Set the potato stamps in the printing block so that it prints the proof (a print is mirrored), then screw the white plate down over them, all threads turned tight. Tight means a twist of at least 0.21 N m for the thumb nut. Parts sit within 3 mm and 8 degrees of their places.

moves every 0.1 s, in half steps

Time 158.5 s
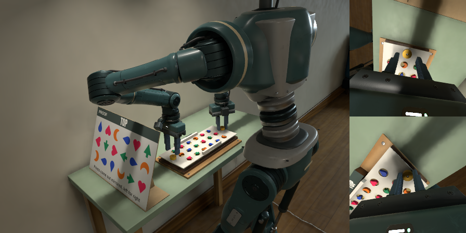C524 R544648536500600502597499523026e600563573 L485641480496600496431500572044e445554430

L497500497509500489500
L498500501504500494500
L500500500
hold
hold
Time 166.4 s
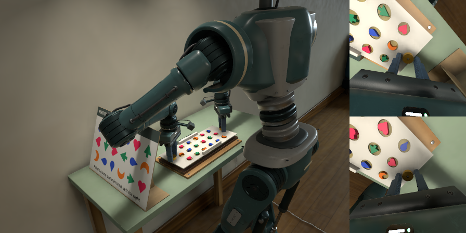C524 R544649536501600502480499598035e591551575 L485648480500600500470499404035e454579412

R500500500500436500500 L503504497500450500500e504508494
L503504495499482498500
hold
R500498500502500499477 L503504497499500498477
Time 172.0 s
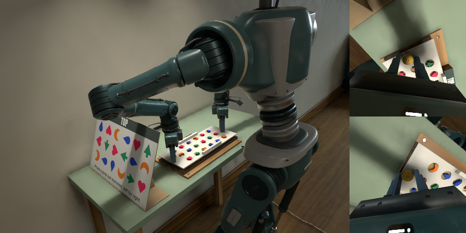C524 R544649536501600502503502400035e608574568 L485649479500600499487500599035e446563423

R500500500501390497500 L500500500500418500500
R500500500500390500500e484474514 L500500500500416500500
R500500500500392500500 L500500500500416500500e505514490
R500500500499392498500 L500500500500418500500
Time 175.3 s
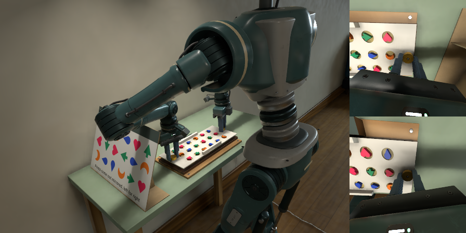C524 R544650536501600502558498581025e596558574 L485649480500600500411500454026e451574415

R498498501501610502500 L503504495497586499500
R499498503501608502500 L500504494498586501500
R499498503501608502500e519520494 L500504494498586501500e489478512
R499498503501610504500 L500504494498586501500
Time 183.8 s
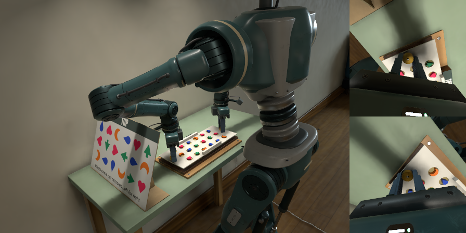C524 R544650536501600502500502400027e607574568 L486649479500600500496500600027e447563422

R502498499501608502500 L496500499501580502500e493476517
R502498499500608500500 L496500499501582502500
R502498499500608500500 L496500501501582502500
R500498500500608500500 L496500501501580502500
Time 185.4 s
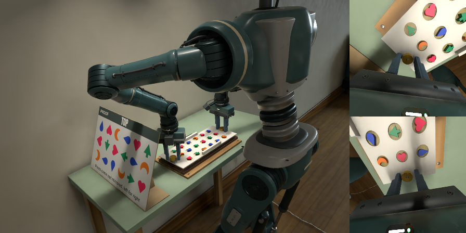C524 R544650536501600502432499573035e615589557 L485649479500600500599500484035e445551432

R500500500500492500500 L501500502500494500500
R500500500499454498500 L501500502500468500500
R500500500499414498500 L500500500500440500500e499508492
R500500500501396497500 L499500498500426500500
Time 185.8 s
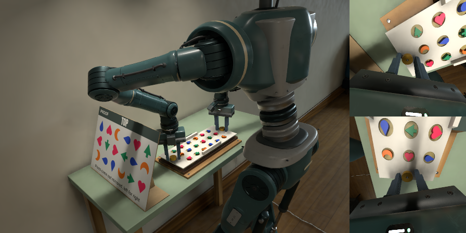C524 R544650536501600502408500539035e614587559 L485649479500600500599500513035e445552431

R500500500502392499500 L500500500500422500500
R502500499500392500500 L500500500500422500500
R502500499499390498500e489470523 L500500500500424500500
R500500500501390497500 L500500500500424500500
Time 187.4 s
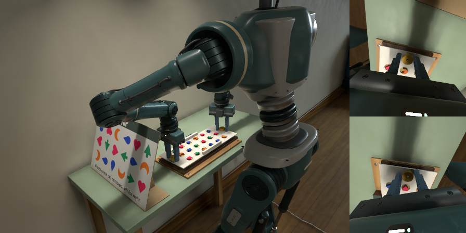C524 R544650536500600502594500467035e603567572 L485649479500600499425500566035e448567419

R500500500500392500500 L500500500500422500500
R500500500501392497500 L500500500500422500500
R500500500501392497500 L500500500500424500500
R500500500499390498500e477472508 L500500500501424502500
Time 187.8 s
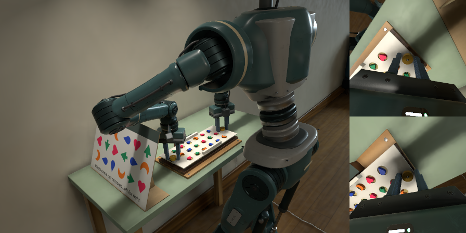C524 R544650536501600502589498545035e599562573 L485649479500600499401500515035e450571417

R502500499500392500500 L500500500501424502500
R500500500500392500500 L500500500500424500500e504510494
R500500500499392498500 L498500501500424500500
R500500500499392498500 L498500501500424500500
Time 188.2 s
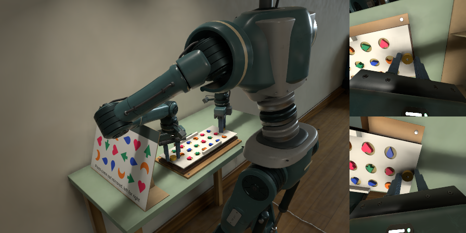C524 R544650536501600502529498596035e594556575 L485649479500600499408499460035e451574415

R502500499499390498500e472468503 L500500500502422499500
R502500499500392500500 L500500500502422499500
R500500500500400500500 L500500500500428500500
R500500500500436500500 L500502500500456500500
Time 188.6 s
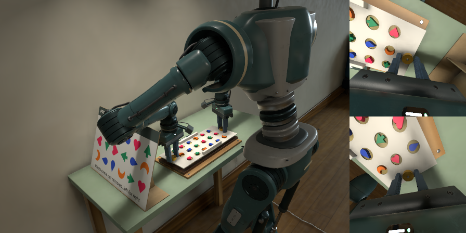C524 R544650536500600502457499590035e589550575 L485649479500600499442500419035e453577413

R500500500502476499500 L500500500500484500500
hold
R500500500500500500478 L500500500500500500478
hold
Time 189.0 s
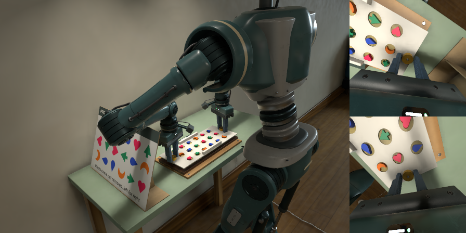C524 R544650536500600502453498588028e588549575 L485649479500600499444500417030e453578413

hold
hold
hold
hold
R501500497500508500500 L499500498500506500500
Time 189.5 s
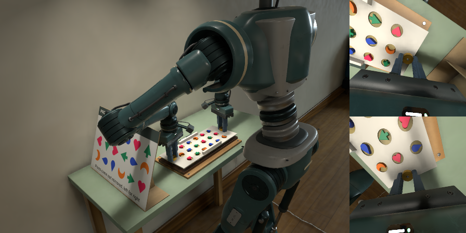C524 R544650536500600502453498588025e588549575 L485649479500600500444500417025e453578413

R499500498500544500500 L499500498500532500500
R499500498500584500500 L499500498500560500500
R499502498500606500500 L499500498500574500500e489482512
R499502498501610502500 L499500498500578500500
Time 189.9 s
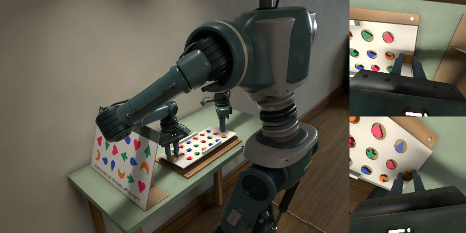C524 R544650536501600502512498599025e592554575 L485649479500600500414500448025e452575414

R498502501501610502500e522526497 L499500498498578501500
R498502501501610502500 L499500498498578501500
R498502501501608502500 L499500498498578501500
R498502501501608502500 L499500498498578501500
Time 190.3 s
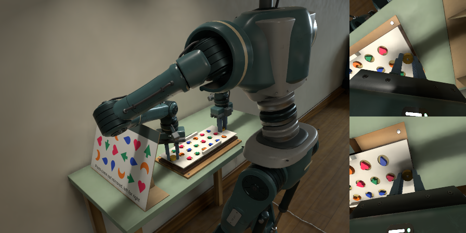C524 R544650536501600502580498560025e596559574 L485649479500600500400500504025e450572416

R499502503501610504500 L499500498498576501500e491482511
R499502503501610504500 L499500496498576501500
R499502503501608502500e519522494 L499500496498578501500
R499502503501608502500 L497500497498578501500
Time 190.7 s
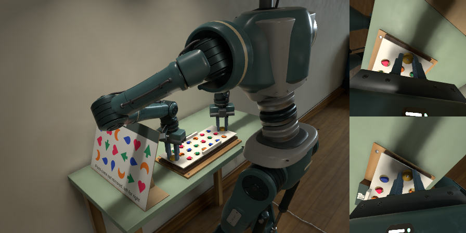C524 R544650536501600502599499484025e601565572 L486649479500600500418500557025e449569418

R499502504501610502500 L497500499498578501500e492480513
R501502504501610502500 L497500499498576501500
R501502504501610502500 L497500499498578501500
R501502502501608502500 L497500499499578503500
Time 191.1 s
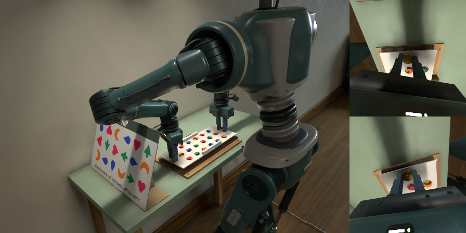C524 R544650536501600502557501418025e604570570 L486649479500600500461500592025e447565420

R501502502501608502500e516520491 L497500499501578502500e492478515
R503502501501610502500 L497500499500576500500
R503502501501610502500 L497500499500576500500
R503502501501610502500 L498500501501578502500
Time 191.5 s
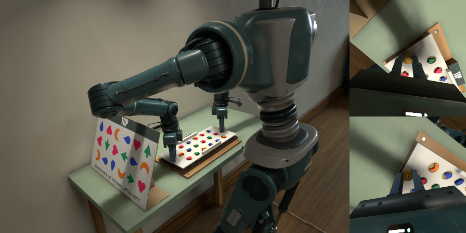C524 R544650536501600502481502402025e608575568 L486649479500600500517500599025e446561423

R502502499501610502500 L498500501501578502500
R502502499500608500500e512520485 L498500501500578500500
R501502497500608500500 L498500501500578500500
R499502498499608503500 L498500501501576502500
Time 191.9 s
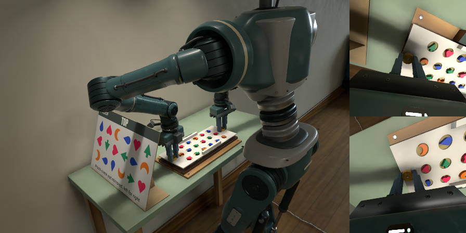C524 R544650536501600502416502446025e610580565 L485649479500600500568500573025e445558426

R499502498499610503500 L499500503501576502500
R499502498499610503500 L499500503500578500500
R497502499499608503500e509522484 L499500503500576500500
R497502497499608503500 L501500502500576500500e499478523
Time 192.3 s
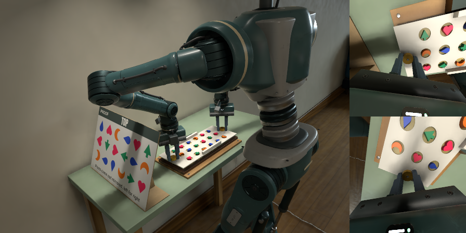C524 R545650536502600502403501523025e613585561 L485649479500600499597500526025e445554429

R497502497499608504500 L501500502500578500500
R495502497499602504510 L501500502500574500510
R496502499499564504500 L501500504500546500500
R496502499501524502500 L501500502
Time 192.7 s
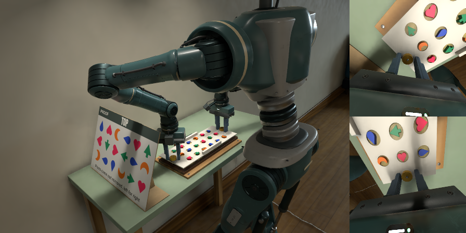C524 R544650536501600502431499573035e615589557 L485649479500600499599500484035e445550433

hold
R497502499501494502500 L499500498500492500500
R497502499501472502500 L500500500500454500500
R499502498500446500500 L500500500500414500500
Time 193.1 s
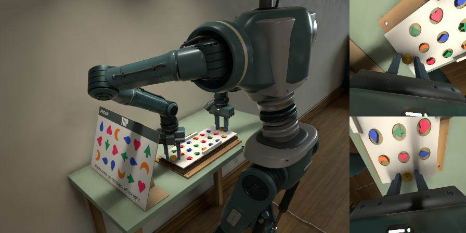C524 R544650536501600502423499564035e615589557 L485649479500600499600500506035e445551432

R502502499499432498500 L500500500500392500500
R503502501500430500500 L500500500501388502500
R501502502502430499500 L500500500501388502500
R501502504502430499500 L500500500500390500500e503520482
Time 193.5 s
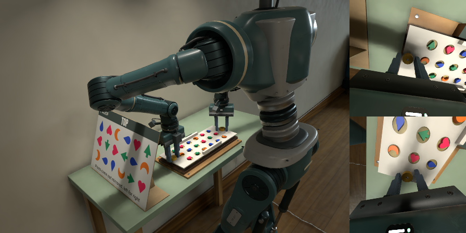C524 R544650536501600502402501517035e614586560 L485649479500600500563501577035e445558427

R501502502502432499500 L500500500500390500500
R503502501502432499500e491480516 L498500501500390500500
R503502501502432499500 L500500500500390500500
R501502502500430500500 L500500500500388500500
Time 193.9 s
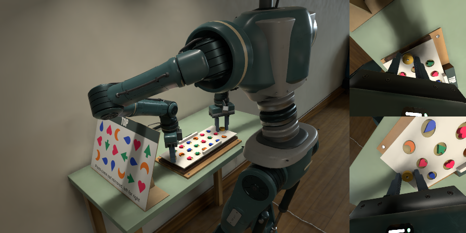C524 R544650536501600502405501468035e612582563 L485649479500600499487501599035e446562423

R501502502499430498500 L500500500500388500500
R501502502501432497500 L500500500501390502500
R500502500500432500500 L498502501501390502500e508522487
R501502497500432500500 L500502500500390500500
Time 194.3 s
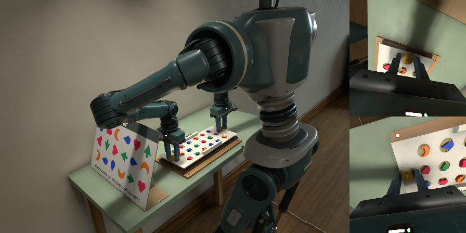C524 R544650536500600502433502426035e610579565 L485649479499600499419500558035e448568419

R503502497499432498500 L500500500502390499500
R503502497501432497500 L500500500500390500500
R502502499502432499500 L500500500500388500500e509520489
R502502499500432500500 L500500500500390500500
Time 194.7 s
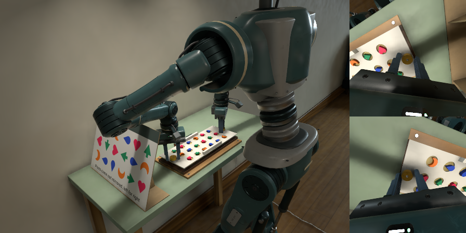C524 R544650536500600502477502403035e608576567 L485649479500600499402500480035e450573416

R504502501499430498500e489480510 L500500500503388501500
R504502501501436497500 L500500500501396502500
R500502500502460499500 L500500500500436500500
R500502500 L501500502500476500500
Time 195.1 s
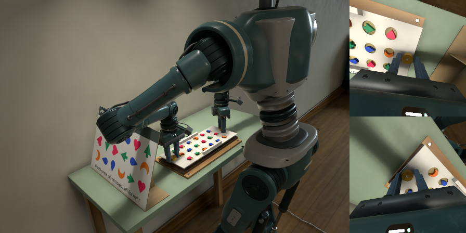C524 R544650536501600502514502401035e607573569 L485649479500600499430499429035e453577413

R503502501500498500500
R503502501500500500477 L500500500500500500477
L500500500
hold
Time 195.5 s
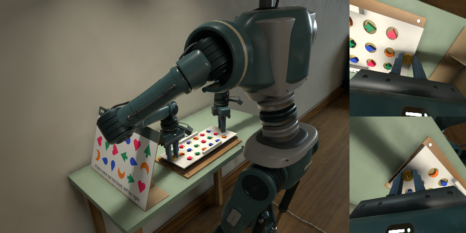C524 R544650536500600502515502401026e607573569 L485649479500600499430499428025e453577413

hold
hold
hold
R500502500500518500500 L500500500500546500500
R500502500500534500500 L500500500500592500500
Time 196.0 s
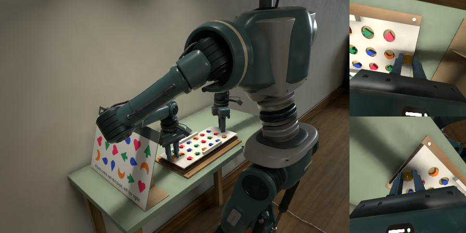C524 R544650536501600502507502400026e607573569 L485649479500600500416500446025e452576414

R500502500500542500500 L500500500500610500500e484472516
R500502500500542500500 L500500500500610500500
R500502500500542500500 L499500498498610501500
R500502500500542500500 L499500498498612501500
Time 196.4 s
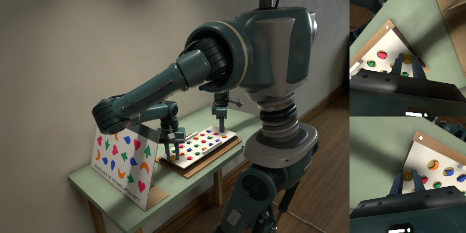C524 R544650536501600502478502402026e608575568 L485649479500600500403500523025e450571417

R500502500501544502500 L499500498498612501500
R500502500501544502500 L500500500498612501500e490474520
R500502500500542500500 L500500500498610501500
R500502500500542500500 L500500500499610503500
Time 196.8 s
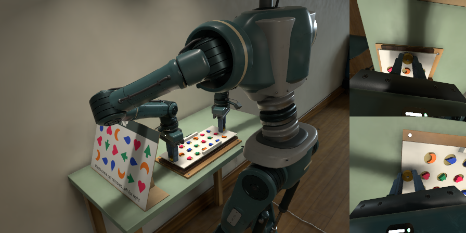C524 R544650536501600502450502413026e609577566 L485649479500600500451500587025e448566420

R500502500500542500500 L500500500501610502500
R500502500500542500500 L500500500500612500500e492474522
R498502501500542500500 L500500500500612500500
R498502501500542500500e501506497 L500500500500612500500
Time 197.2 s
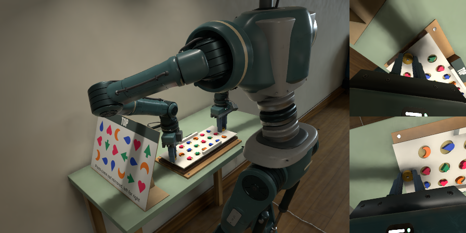C524 R544650536501600502427502432026e610579565 L485649479500600500530500595025e446561424

R498502501501542502500 L500500500500612500500
R498502501501542502500 L500500500500612500500
R498502501500542500500 L500500500500610500500e498474526
R498502501500542500500 L500500500500610500500
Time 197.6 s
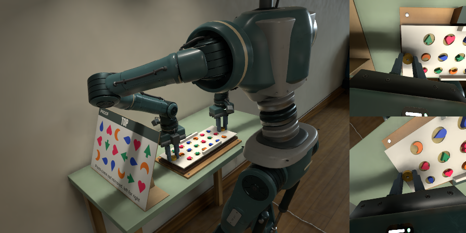C524 R544650536501600502410502456025e611581564 L485649479500600500590500543025e445555428

R498502501501542502500 L501500502500610500500
R498502501501538502500 L501500502500604500510
R497502499499526503500 L501500502501566502500
L500500500501526502500
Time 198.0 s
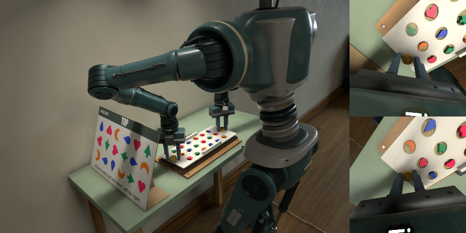C524 R544650536501600502403502475025e612582563 L485650479500600500599500486035e445551432

hold
L500500500500492500500
L500500500500456500500
L500500500500416500500e499514485
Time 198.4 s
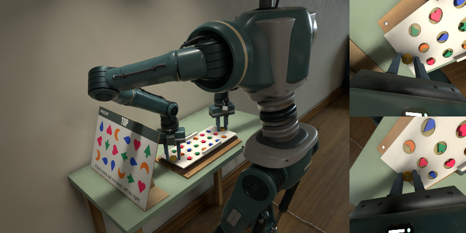C524 R544650536501600502403502476025e612582563 L485649479500600500600500505035e445552432

R498500501500502500500 L500500500500398500500
L498500501500394500500
L497502499500394500500
L498502501500394500500
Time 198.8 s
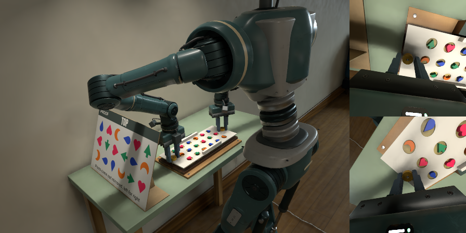C524 R544650536501600502403502476025e612582563 L485650479500600500567501574035e445557427

L500500500500394500500
L500500500500394500500
L500500500500394500500
L500500500500394500500e506520485
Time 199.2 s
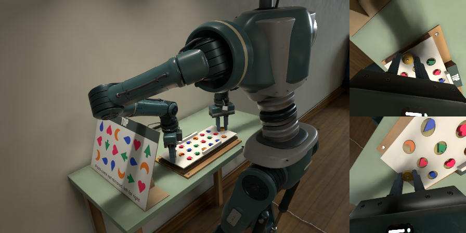C524 R544650536501600502403502476025e612582563 L485649479500600499495501600035e446563423

L500500500500394500500
L500500500501394502500
L497502499501394502500
L500502500500394500500
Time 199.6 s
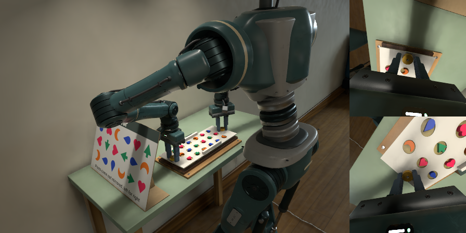C524 R544650536501600502403502476025e612582563 L485650479499600499426500567035e448567419

L500500500500394500500e506518487
L500500500502394499500
L498500501502394499500
L500500500500394500500
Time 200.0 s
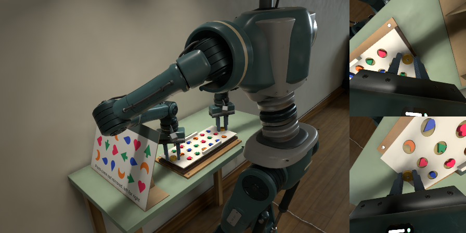C524 R544650536501600502403502476025e612583563 L485649479500600500400500505035e450572416

L500500500500394500500
L500502500500402500500e509516491
L500502500500438500500
L500500500500476500500
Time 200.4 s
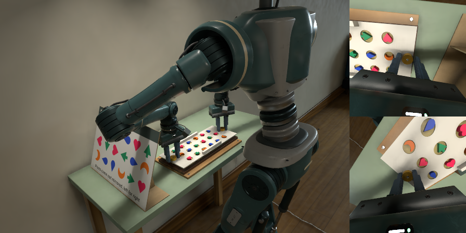C524 R544650536501600502403502476025e612582563 L485650479500600499419500442035e452575414

hold
L498500501500500500477
hold
hold
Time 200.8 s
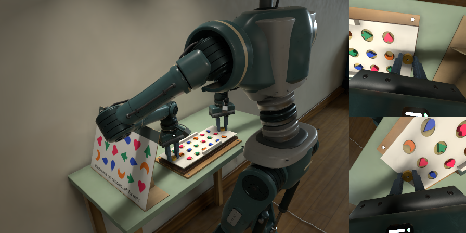C524 R544650536501600502403502476025e612582563 L485650479500600499419500441026e452576414

hold
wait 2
R498502501501504502500 L498500501500544500500
L498500501500588500500
R498502501501506502500 L500500500500608500500
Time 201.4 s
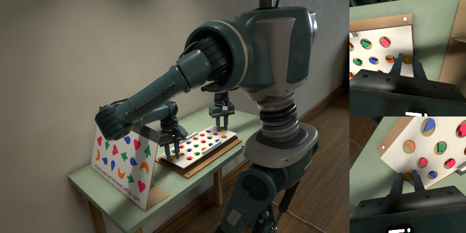C524 R544650536501600502403502477025e612582563 L485650479500600499405500468026e451574415

R498500501501506502500 L500500500500608500500e487474517
R498500501500508500500 L499500498500608500500
L499500498500608500500
R497502499501508502500 L500500500500608500500
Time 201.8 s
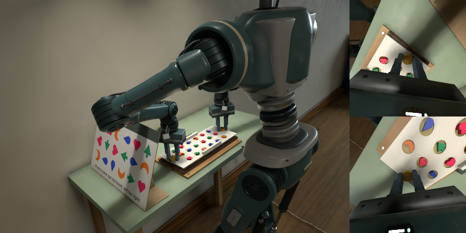C524 R544650536501600502402502479025e612583563 L485650479500600499410500544028e449569418

L501500502500610500500
R498502501500508500500 L500500500500608500500e490472520
R497500499500510500500 L500500500501608502500
L500500500500610500500
